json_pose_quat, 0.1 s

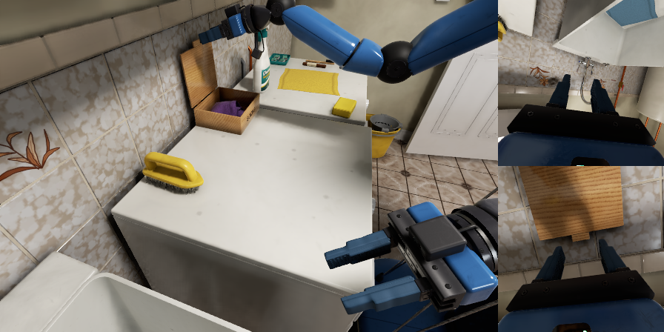R 860 -345 1115, 93 -12 -35, 13 99 0, 65. L 496 286 1023, 87 30 -39, -34 94 -3, 40. Base. Camera 575 443 1308, 16 -75 -65, -98 -21 0
{"right": {"position": [0.860, -0.345, 1.115], "rotation": [0.568, 0.054, 0.821, -0.037], "gripper": 0.065}, "left": {"position": [0.496, 0.286, 1.023], "rotation": [0.545, -0.152, 0.820, 0.081], "gripper": 0.040}, "base": [0.000, 0.000, 0.000]}

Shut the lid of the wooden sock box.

{"right": {"position": [0.885, -0.347, 1.109], "rotation": [0.572, 0.054, 0.817, -0.038]}, "left": {"position": [0.496, 0.286, 1.022]}}
